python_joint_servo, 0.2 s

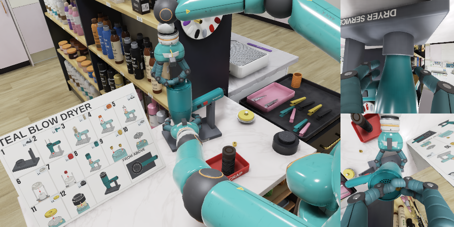R joints 112 58 -103 64 -64 83 167, 586 -290 247, 2 1 -100, 79 61 2, 0, tips 0 -11 130, 12 -3 126, -12 14 132. L joints 91 -4 -102 43 -40 -10 52, 571 -312 85, 50 -80 -34, 85 53 1, 74, tips 0 46 145, 12 -45 147, -12 -45 147. Torso joints 478. Base. Camera 197 410 735, 40 -69 -60, -89 -45 -8
right.servo_j([1.962, 1.012, -1.798, 1.113, -1.114, 1.441, 2.907])
right.gripper.move(0.000)
right.move_thumb(0.000, -0.011, 0.130)
right.move_index(0.012, -0.003, 0.126)
right.move_middle(-0.012, 0.014, 0.132)
left.servo_j([1.584, -0.065, -1.783, 0.745, -0.706, -0.167, 0.902])
left.gripper.move(0.074)
left.move_thumb(0.000, 0.046, 0.145)
left.move_index(0.012, -0.045, 0.147)
left.move_middle(-0.012, -0.045, 0.147)
torso.move(0.478)
base.move(0.000, 0.000, 0.000)

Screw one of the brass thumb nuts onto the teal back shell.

right.servo_j([1.959, 1.007, -1.798, 1.104, -1.111, 1.447, 2.895])
right.move_thumb(0.000, -0.010, 0.129)
right.move_middle(-0.012, 0.011, 0.131)
left.servo_j([1.584, -0.065, -1.782, 0.743, -0.708, -0.166, 0.902])
left.gripper.move(0.075)
left.move_thumb(0.000, 0.047, 0.145)
